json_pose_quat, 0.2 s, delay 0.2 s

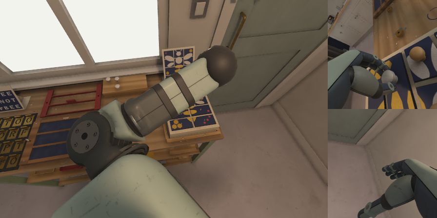R 429 -358 359, 0 0 -100, 100 0 0, 81, tips 13 -10 103, 18 89 104, 3 90 105, -11 90 102. L 410 261 102, 1 -1 -100, 99 -16 1, 22, tips 14 -23 104, 20 -57 105, 6 -57 105, -8 -36 47. Base. Head 47 58. Camera 102 49 716, 36 38 -85, 73 -69 0
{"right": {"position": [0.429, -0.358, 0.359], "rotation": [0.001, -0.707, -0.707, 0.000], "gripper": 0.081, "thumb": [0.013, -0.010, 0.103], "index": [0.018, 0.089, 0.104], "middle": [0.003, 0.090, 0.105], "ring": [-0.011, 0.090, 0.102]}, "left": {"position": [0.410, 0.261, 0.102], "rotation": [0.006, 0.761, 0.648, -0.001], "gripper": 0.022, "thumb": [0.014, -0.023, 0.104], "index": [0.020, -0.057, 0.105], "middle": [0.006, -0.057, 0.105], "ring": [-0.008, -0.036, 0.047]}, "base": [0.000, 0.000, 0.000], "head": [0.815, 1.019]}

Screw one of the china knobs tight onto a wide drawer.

{"right": {"position": [0.430, -0.358, 0.359]}, "left": {"position": [0.409, 0.261, 0.102], "rotation": [0.004, 0.761, 0.649, 0.000], "gripper": 0.021, "thumb": [0.014, -0.022, 0.104], "index": [0.020, -0.058, 0.105]}, "head": [0.814, 1.018]}
